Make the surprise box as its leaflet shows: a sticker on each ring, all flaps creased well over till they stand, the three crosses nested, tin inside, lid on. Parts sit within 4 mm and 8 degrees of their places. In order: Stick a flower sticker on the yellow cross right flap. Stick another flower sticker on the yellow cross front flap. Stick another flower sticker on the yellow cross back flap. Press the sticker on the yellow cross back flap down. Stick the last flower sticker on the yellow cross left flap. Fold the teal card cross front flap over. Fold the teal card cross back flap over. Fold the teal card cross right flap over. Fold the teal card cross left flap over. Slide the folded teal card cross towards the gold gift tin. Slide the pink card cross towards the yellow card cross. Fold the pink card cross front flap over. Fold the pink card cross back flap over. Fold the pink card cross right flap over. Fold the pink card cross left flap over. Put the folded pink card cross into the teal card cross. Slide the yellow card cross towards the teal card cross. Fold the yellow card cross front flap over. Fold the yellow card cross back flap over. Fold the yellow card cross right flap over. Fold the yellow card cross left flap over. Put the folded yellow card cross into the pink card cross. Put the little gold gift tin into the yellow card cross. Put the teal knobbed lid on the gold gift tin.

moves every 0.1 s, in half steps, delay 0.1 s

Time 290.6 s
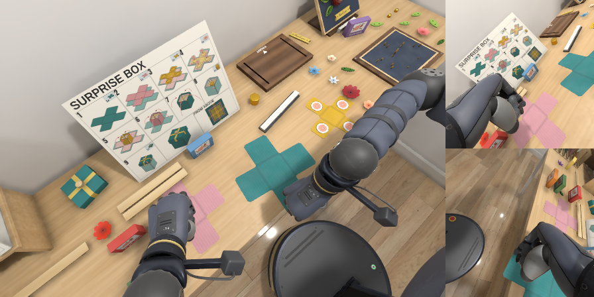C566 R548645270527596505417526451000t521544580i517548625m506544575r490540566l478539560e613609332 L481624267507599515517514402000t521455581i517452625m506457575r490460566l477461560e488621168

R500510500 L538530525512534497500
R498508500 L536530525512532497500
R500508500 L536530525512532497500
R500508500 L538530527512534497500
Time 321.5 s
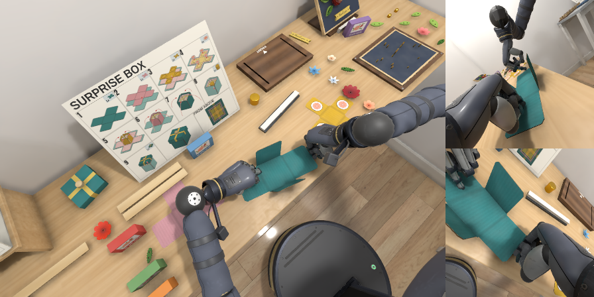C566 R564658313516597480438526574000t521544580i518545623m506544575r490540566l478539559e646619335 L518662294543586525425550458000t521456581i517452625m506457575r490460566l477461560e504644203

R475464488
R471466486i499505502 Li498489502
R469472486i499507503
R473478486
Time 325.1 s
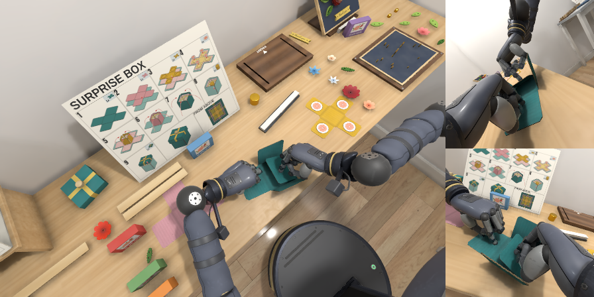C566 R540657301457589487443484581000t521544580i517549625m506544575r490540566l478539559e645632327 L519662294544586525425551458000t521455581i517449625m506457575r490460566l477461560e504644203

R533524516e546498501 Li501504498
R521520511i500499500e532498500
R508518505e518500497
R504516502e508502497 L498508498
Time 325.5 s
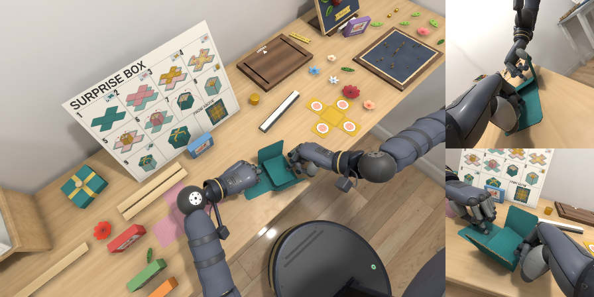C566 R545660303456589487443484581000t521544580i517547624m506544575r490540566l478539559e652632327 L519662295544586525425551458000t521455581i517449625m506457575r490460566l477461560e504644203

R502516502 L498498498
L498486498
L498478500498498502500i500501499
L496480500490490507500i500499500
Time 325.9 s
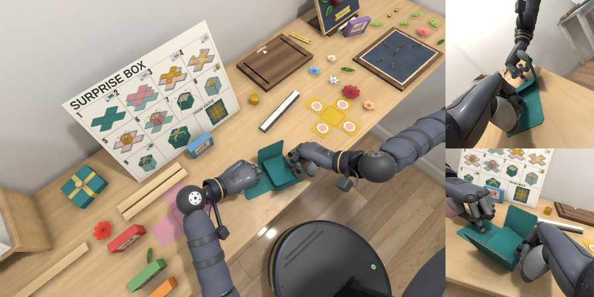C566 R545661304456589487443483581000t521544580i518546624m506544575r490540566l478539559e653632327 L519659294543587525424549457000t521456580i518454624m506457575r490460566l477461560e503644203

Ri500503501 L492490499483482513500i500499500
L490494497481478517500
Ri499503501 L490496499479478518500i500499500
L490496499479478516500
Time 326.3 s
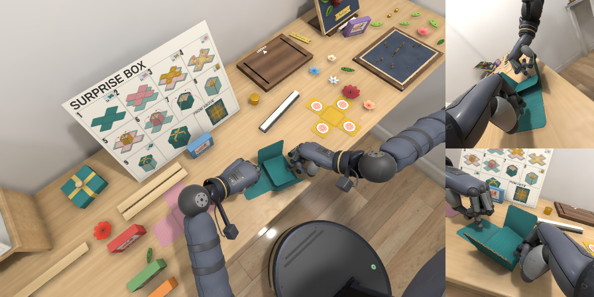C566 R545661304456589487443483581000t521544580i518546624m506544575r490540566l478539559e653632327 L517658293531593518427536442000t521456580i518455624m506457575r490460566l477461560e501642200

Ri499504501 L490496499479478518500
Ri499504501 L490496499479478518500i500499500
L490496499481478517500
L492498499481478517500
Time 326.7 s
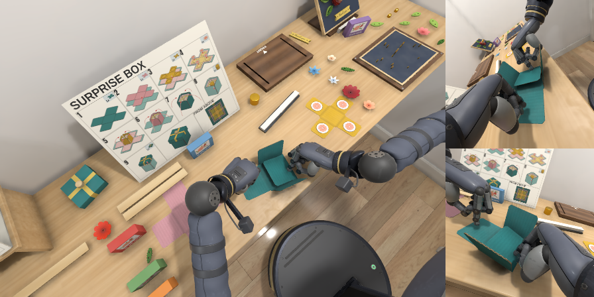C566 R545661304456589487443483581000t521544580i518546624m506544575r490540566l478539559e653632327 L514657292516598507435516426000t521456580i518455624m506457575r490460566l477461560e497638199

Ri499505502 L492498497479478516500
L490498497481474511500
Ri499506502 L488498497486470507500
L488498495488470505500
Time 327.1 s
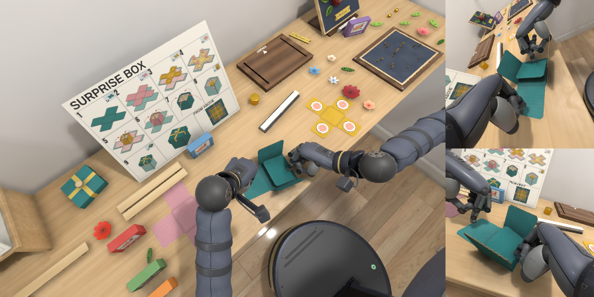C566 R545660304456589487443483581000t521544580i517547624m506544575r490540566l478539559e653632327 L512656291506600495450498414000t521456580i518455624m506457575r490460566l477461560e495636201

L487496493488470505500
L485498493488468505500
Ri499506502 L488498495488468505500
L488498495488468505500
